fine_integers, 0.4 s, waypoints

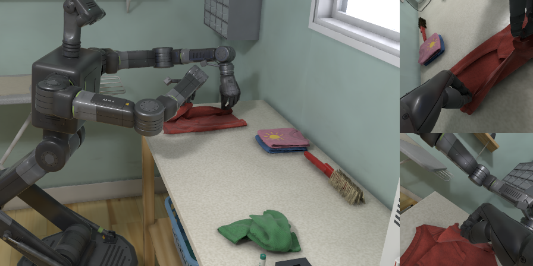R 421 182 957, -11 30 -95, -33 89 32, 0, tips 14 38 125, 20 51 126, 4 50 126, -13 47 122, -28 49 109. L 586 295 907, -13 25 -96, -44 85 28, 0, tips 14 -42 125, 20 -49 125, 4 -51 125, -13 -47 122, -28 -49 109. Base. Camera 677 -1661 1638, -9 91 -40, 99 11 3
42115,18210,95725,5351,-29967,-4861,0,1406,3827,12514,2035,5107,12580,419,5024,12599,-1286,4685,12197,-2807,4905,10912,58575,29505,90694,7242,-29600,-4226,0,1356,-4183,12504,2015,-4861,12498,404,-5147,12547,-1275,-4665,12187,-2796,-4894,10935,0,0,0

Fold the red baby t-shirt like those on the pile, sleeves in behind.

43079,16343,94876,6246,-29365,-5877,0,1677,5874,11787,1955,3871,12140,414,4558,12350,-1284,4674,12195,-2798,4901,10912,58794,29218,90460,7191,-29353,-5158,0,1646,-6162,11766,1966,-3951,12189,480,-4613,12340,-1269,-4842,12157,-2786,-4890,10936,-49,-36,7
